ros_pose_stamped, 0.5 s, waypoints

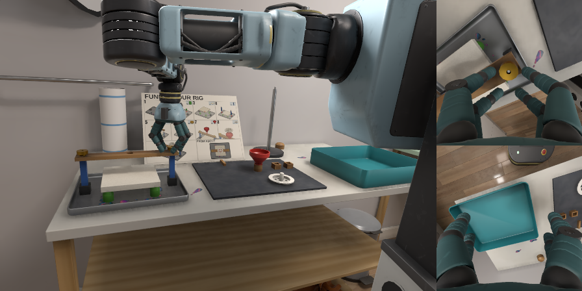R 441 -208 289, 0 0 -100, 0 100 0, 112, tips 19 -66 131, 19 66 131, -19 66 131, -19 -66 131. L 325 502 132, 0 0 -100, -22 -98 0, 37, tips 19 26 131, 19 -27 131, -19 -17 129, -19 17 129. Base. Camera -390 389 338, 96 -4 -26, -3 -100 6
right_pose: {position: {x: 0.4411, y: -0.2075, z: 0.2890}, orientation: {x: 0.000, y: -1.000, z: 0.000, w: 0.001}}
right_gripper: {position: 0.1117}
right_thumb: {thumb_x: 0.0186, thumb_y: -0.0659, thumb_z: 0.1312}
right_index: {index_x: 0.0186, index_y: 0.0657, index_z: 0.1312}
right_middle: {middle_x: -0.0186, middle_y: 0.0657, middle_z: 0.1312}
right_ring: {ring_x: -0.0186, ring_y: -0.0657, ring_z: 0.1312}
left_pose: {position: {x: 0.3254, y: 0.5015, z: 0.1322}, orientation: {x: -0.994, y: 0.109, z: 0.000, w: 0.000}}
left_gripper: {position: 0.0369}
left_thumb: {thumb_x: 0.0192, thumb_y: 0.0257, thumb_z: 0.1310}
left_index: {index_x: 0.0186, index_y: -0.0275, index_z: 0.1311}
left_middle: {middle_x: -0.0186, middle_y: -0.0171, middle_z: 0.1289}
left_ring: {ring_x: -0.0186, ring_y: 0.0172, ring_z: 0.1289}
base: {forward: 0.0000, left: 0.0000, turn_left: 0.000}

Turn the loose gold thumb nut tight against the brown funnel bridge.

right_pose: {position: {x: 0.4412, y: -0.2076, z: 0.2889}, orientation: {x: 0.000, y: -1.000, z: 0.001, w: 0.001}}
left_pose: {position: {x: 0.3337, y: 0.4827, z: 0.1334}, orientation: {x: -0.885, y: -0.465, z: 0.001, w: 0.000}}
left_gripper: {position: 0.0355}
left_thumb: {thumb_x: 0.0188, thumb_y: 0.0261, thumb_z: 0.1314}
left_index: {index_x: 0.0186, index_y: -0.0255, index_z: 0.1311}
left_middle: {middle_x: -0.0186, middle_y: -0.0256, middle_z: 0.1309}
left_ring: {ring_x: -0.0186, ring_y: 0.0252, ring_z: 0.1309}
